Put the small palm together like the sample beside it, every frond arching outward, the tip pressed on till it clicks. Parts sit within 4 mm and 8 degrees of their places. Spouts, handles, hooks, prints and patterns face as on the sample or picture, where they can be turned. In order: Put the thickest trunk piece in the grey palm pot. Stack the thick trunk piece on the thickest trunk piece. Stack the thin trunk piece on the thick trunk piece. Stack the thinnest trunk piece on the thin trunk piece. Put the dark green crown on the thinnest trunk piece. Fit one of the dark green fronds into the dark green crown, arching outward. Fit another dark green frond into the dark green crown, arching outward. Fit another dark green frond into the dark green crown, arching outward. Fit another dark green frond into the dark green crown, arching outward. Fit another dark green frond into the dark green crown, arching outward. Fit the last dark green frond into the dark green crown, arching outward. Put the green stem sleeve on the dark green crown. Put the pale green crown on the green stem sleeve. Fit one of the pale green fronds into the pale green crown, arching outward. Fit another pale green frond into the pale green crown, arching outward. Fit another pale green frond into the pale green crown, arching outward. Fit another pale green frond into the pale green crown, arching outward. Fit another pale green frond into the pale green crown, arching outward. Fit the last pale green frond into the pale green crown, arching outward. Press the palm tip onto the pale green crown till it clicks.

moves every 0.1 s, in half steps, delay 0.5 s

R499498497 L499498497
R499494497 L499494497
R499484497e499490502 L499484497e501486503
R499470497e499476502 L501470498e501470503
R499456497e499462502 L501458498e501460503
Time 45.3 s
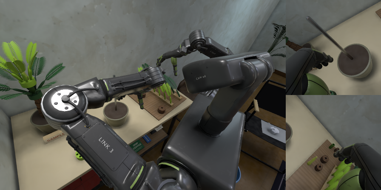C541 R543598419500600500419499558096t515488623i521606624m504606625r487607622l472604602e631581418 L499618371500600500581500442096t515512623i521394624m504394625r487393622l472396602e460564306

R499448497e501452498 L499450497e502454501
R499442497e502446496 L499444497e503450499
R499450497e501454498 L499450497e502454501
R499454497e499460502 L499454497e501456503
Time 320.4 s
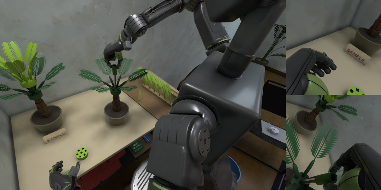C541 R473586398502599517401501510008t516531624i515563625m507544565r490542557l478541553e559512427 L435665313496558581600500505058t515489624i521417626m504417625r487416622l472415609e509606226

R504510502
R502506501
hold
hold
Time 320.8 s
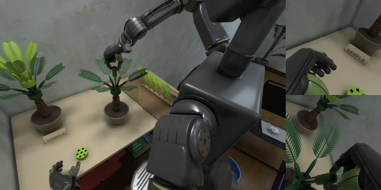C541 R473588398502599517401501510008t516531624i515563625m507544565r490542557l478541553e558513427 L435665313496558581600500505058t515489624i521417626m504417625r487416622l472415609e509606226

hold
R504498502497500501500i501495499r500500501
R504500502493500501500t500505499i501496499m499500501
R504502502487500501500t500504499m499500502r500500502l501499501
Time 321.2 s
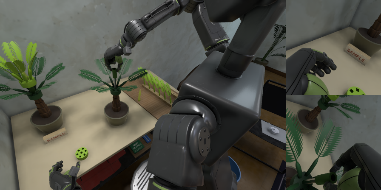C541 R473590398502599516401501510008t516531624i515563625m507544565r490542557l478541553e557514427 L435665313496558581600500505058t515489624i521417626m504417625r487416622l472415609e509606226

R505502504481500503500i500496499
R504502506477500503500m500500502l501499501
R504504506471500502500l500500501
R502508505468500504500r500499501
R504510506465500505500
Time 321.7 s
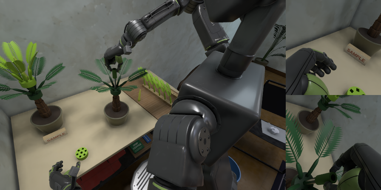C541 R473591397502599513401501510008t516531624i516563625m506544565r490542558l478541553e557514428 L435665313496558581600500505058t515489624i521417626m504417625r487416622l472415609e509606226

R504522506465500505500
R504540506468500504500
R502548505472500503500
R503544503477500503500
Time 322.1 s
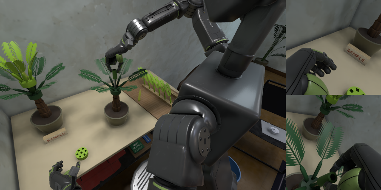C541 R474592398500600494401501510008t516531624i515564625m506544567r490542560l479540554e561520436 L435665313496558581600500505058t515489624i521417626m504417625r487416622l472415609e509606226

R504538502484500502500
R504532502
R502524501
R503518499
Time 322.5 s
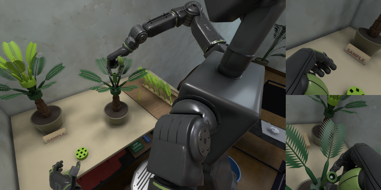C541 R474599398498595469400501510008t516531624i515563625m506544567r490541560l478540554e565532445 L435664313496558581600500505058t515489624i521417626m504417625r487416622l472415609e509606226

R502510501
R504504502
hold
hold
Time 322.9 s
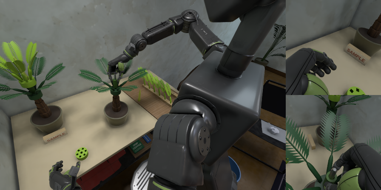C541 R474607398497592460400501510008t515531624i515563625m506544567r490541560l478540554e565541449 L435665313496558581600500505058t515489624i521417626m504417625r487416622l472415609e509606226

hold
Lt500501500i499499500m500502500
Lt500506501i498493501m500513495r500508498l500502500
Lt500514500i496485500m500529480r501530486l503519498
Lt500519499i495481498m501536463r502540466l506541483
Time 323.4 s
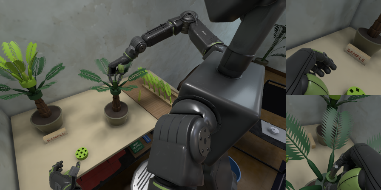C541 R473609398497592461400501510008t516531624i515563625m506544567r490541560l478540554e565542449 L435665313496558581600500505058t515489624i521417626m504417625r487416622l472415609e509606226

Lt500517498i496485497m502526460r502534454l506543462
Lr502515459l504526454
Lm501503487l502508469
Lm500501494l500499486
Lm500500495
Rt500505499i501495499 Lr500500499l500499497
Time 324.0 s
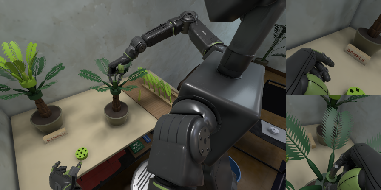C541 R474609398497592461400501510008t516531624i515563625m506544567r490541560l478540554e565542449 L435665313496558581600500505063t515502625i518403626m504445606r488445608l475435607e509606226

Rt500506499r500501499
Ri501494499m500500499l500500499
Rt500507498m500500498r500501498
Rl500501498
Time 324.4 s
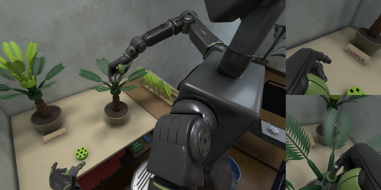C541 R473609398497592461400501510008t516531624i515563625m506544567r490541560l478540554e565542449 L435665313496558581600500505071t515512623i515395623m506457578r490460567l479462562e509606226

Rm500500498r500501498
hold
hold
hold
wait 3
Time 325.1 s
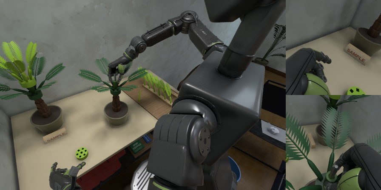C541 R474609398497592461400501510007t516531624i516563625m506544565r490542558l478541553e565542449 L435665313496558581600500505072t515512623i515395623m506457575r490460566l479461560e509606226

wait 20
Rt501506499
hold
hold
hold
hold
hold
hold
hold
hold
hold
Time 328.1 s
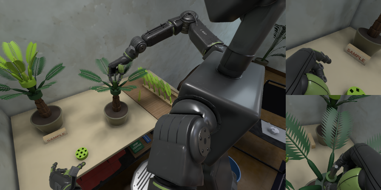C541 R473609398497592461400501510007t516531624i516563625m506544565r490543558l478541552e565542449 L435665313496558581600500505072t515512623i515395623m506457575r490460566l479461560e509606226

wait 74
Rt499506498i500493498
hold
hold
hold
hold
hold
hold
hold
hold
hold
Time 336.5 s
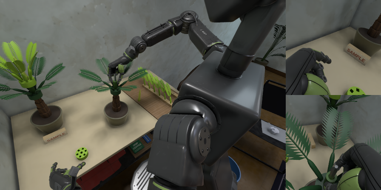C541 R474609398497592461400501510007t516531624i515562625m506544564r490543558l478541552e565542449 L435665313496558581600500505072t515512623i515395623m506457575r490460566l479461560e509606226

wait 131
Rt501506499i501494498
hold
hold
hold
hold
hold
hold
hold
hold
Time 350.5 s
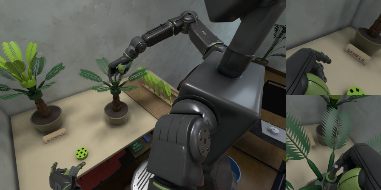C541 R474609399497592461400501510007t516531624i516562625m506544564r490543558l478541552e565542449 L435665313496558581600500505072t515512623i515395623m506457575r490460566l479461560e509606226

hold
hold
hold
hold
hold
hold
hold
hold
hold
hold
hold
hold
hold
hold
Rt499507498
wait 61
Rt500503499i500497499 L502498510496504500500t500489501i499512502
Rt501500500i500499500 L503500519489508500500
R502498501t500498500i500502500 L504500526480514500500t500487501
R502496501t500497500i500504500 L503502528473518501500t500495500i500506500
R504486506 L501502533468522504500t500494500i500505500
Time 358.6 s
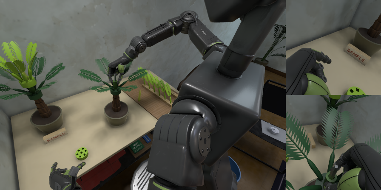C541 R474609398497592461400501510007t516531624i515562625m506544564r490543558l478541552e565542449 L435665313496558581600500505072t515512623i515395623m506457575r490460566l479461560e509606226

R504474511t500497500i500502500 L502500536465524505500t500494500
R503466512i500501500m500500502r500498503l501498503 L502498529467522505500t501478499i501519500m500500497r500500498l500500498
R505466513t499498500m500500506r500499503l500499503 L503500523472518505500t500492500i501509500m500500499r500500499l500500499
R505466513i500501500m500500506 L505500519480514502500t500504500i500497500m500500501r500500501l500500501
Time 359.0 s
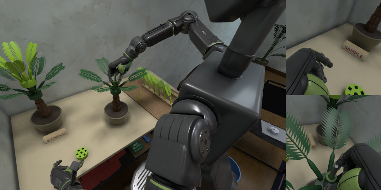C541 R474609398497592461400501510009t516530624i515563625m506544564r490543558l478541552e565542449 L435665316501564577600500499055t515501624i515406625m506457575r490460566l479461560e502602226

R506466511r500498504l500500502 L506498516488508502500m500500502r500500501l500500501
R505468513m500500502 L505498509495504502500t500508500
R507468518m500500502r500498503l501500502e514492502
R515466535i500501500m500500502r500500502e525496507
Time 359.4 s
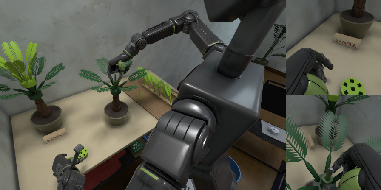C541 R474605400497592461400501510014t516527624i515566625m506544565r490542558l478541553e567541449 L435667323510581558598501482042t515492624i515414626m506457574r490460566l479461559e484592231

R523464552m500500502l500500502e540504513
R530462572m500500502e547512516
R534460587r500501501e552516516
R538464597l501500501e548520514
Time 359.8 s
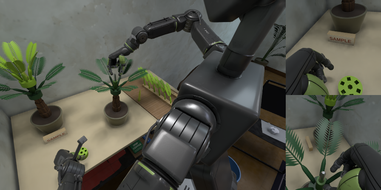C541 R474598403497592461400501510015t515526624i515568625m506544570r490540563l478540556e570540450 L436667326513587548597500475046t515495624i515411626m506457575r490460566l478461560e479590234

R539472602m500500501e543520512
R535484605r500500501e535520509
R533500604l500499501e527524507
R532520603500498500500e518532508
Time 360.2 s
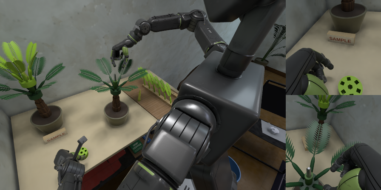C541 R477592412497592461401501510016t515526624i516569625m507544572r490540565l478540558e578540452 L436668326513587548597500475046t515495624i515411626m506457575r490460566l478461559e479590234

R528532595e510530507
R525540578e509526504
R521538562
R515528541
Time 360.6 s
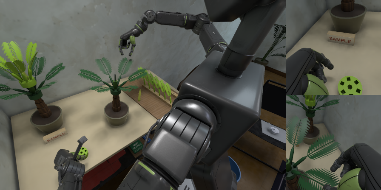C541 R486585436497592461401501510016t515526624i516569625m507544574r490540566l479540559e588545455 L436667326512587548597500475046t515495624i515411626m506457575r490460566l478461559e479590234

R509518524
R506508511
hold
hold
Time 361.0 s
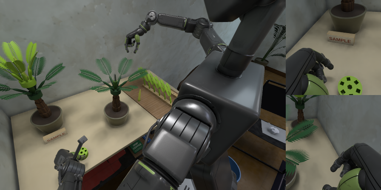C541 R492591457497592460400501509016t515526624i516569625m507544574r490540566l479539560e591551457 L436667326512587548597500475046t515495624i515411626m506457575r490460566l478461559e479590234

hold
hold
hold
R500498496
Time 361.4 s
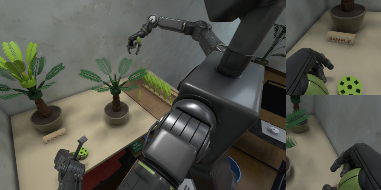C541 R494596464497592461400501509016t515526624i516569625m507544574r490540566l479539560e591554457 L436667326512587548597500475046t515495624i515411626m506457575r490460566l478461559e479590234

hold
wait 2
L504510506
L507522514
L510530517
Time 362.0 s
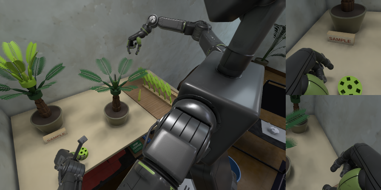C541 R494596464497592461400501509016t515526624i516569625m507544574r490540566l479539560e591554457 L436667326513587548597500475046t515495624i515411626m506457575r490460566l478461559e479590234

L508530517
L507532518
L507530518
L506528516
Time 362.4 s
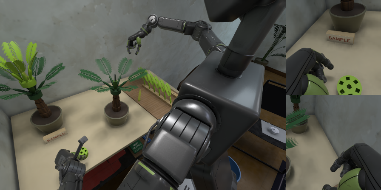C541 R494596464497592461400501509016t515526624i516569625m507544574r490540566l479539560e591554457 L437669327513587548597500475046t515495624i515411626m506457575r490460566l478461559e480592234

L504522511
L504510506
hold
L502498501
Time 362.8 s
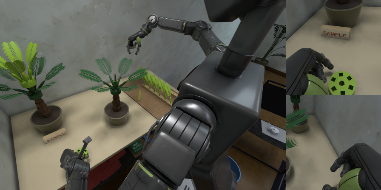C541 R494596464497592461400501509016t515526624i516569625m507544574r490540566l479539560e591554457 L438676330513587548597500475046t515495624i515411626m506457575r490460566l478461559e481600237

hold
Lt500495500i500504500
hold
Lt500495500
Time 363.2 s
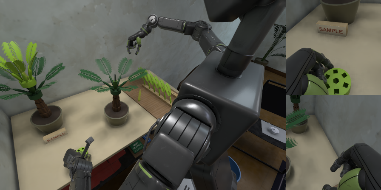C541 R494596464497592461400501509016t515526624i516569625m507544574r490540566l479539560e591554457 L439681333512587548597500475046t515495624i515411626m506457575r490460566l478461559e482605240

Lt500496500i500504500
Lt500496500i500504500
Lt500496500i500504500
Lt499501500i501500500
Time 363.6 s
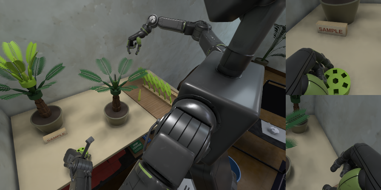C541 R494596464497592461400501509016t515526624i516569625m507544574r490540566l479539560e591554457 L439681333512587548597500475044t515493624i515413626m506457575r490460566l478461559e483605240

Lt500496500i501505500m500500499r500500499
Lt501490499i501511499m500500497r500500497l501500497
Lt502485499i501514499
Lt501486499m500500497r500500497
Lt501484498i501515498m500500497r500500497l501499497
Lm500500497r500500497
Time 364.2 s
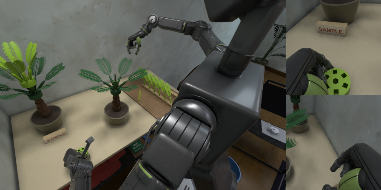C541 R494596464497592461400501509016t515526624i516569625m507544574r490540566l479539560e591554457 L439681333512587548597500475037t515489624i515417626m506457575r490460566l478461559e483605240

Lt501485498m500500497r500500497
Lm500500497r500500497l500500498
L501496498
L501484498m501500497r500499497l500500498
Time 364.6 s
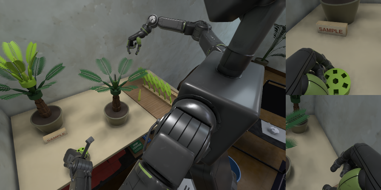C541 R494596464497592461400501509016t515526624i516569625m507544574r490540566l479539560e591554457 L439681333512587548597500475035t515487625i515418626m506457571r490460563l479461557e483605240

L501468498
L503452499m500500497l500499499
L502438501e480454487
L502416501m500499498r499499499l500499499
L501398503
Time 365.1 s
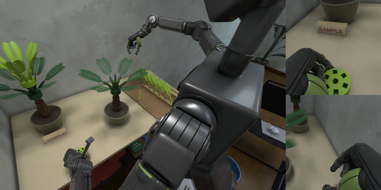C541 R494596464497592461400501509016t515526624i516569625m507544574r490540566l479539560e591554457 L439681333512587548597500475035t515487624i515419625m506457567r491460559l479460554e482605240

L502386505501508498500
L501380507501518498500m500499500r500498499
L500380511500528500500
L500382515500536500500
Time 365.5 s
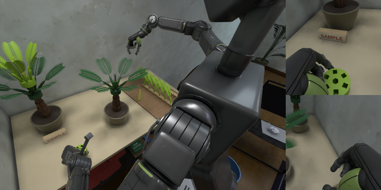C541 R494596464497592461400501509016t515526624i516569625m507544574r490540566l479539560e591554457 L439671333512587548597500475035t515487624i515419625m506457564r491459557l479459552e480599238

L498382521500538500500
L497382527501540498500
L498380534501542498500
L502382540501544498500
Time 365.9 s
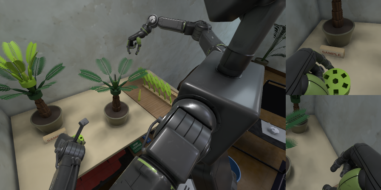C541 R494596464497592461400501509016t515526624i516569625m507544574r490540566l479539560e591554457 L438647334516587548595500469035t515487624i515419625m507456563r490458556l478459551e475581234

L505386550501544498500
L507392560503542499500
L511402570502540501500
L517412581500538500500
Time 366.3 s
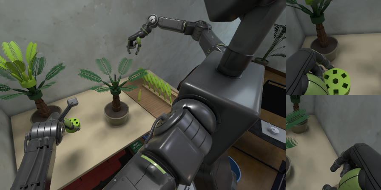C541 R494596464497592461400501509016t515526624i516569625m507544574r490540566l479539560e591554457 L438622338528587541583500444035t515487624i515419625m507455563r490457556l478459551e473573234

L527430594500530500500
L534448602499518502500
L544468604499508502500e477482599
L553484604
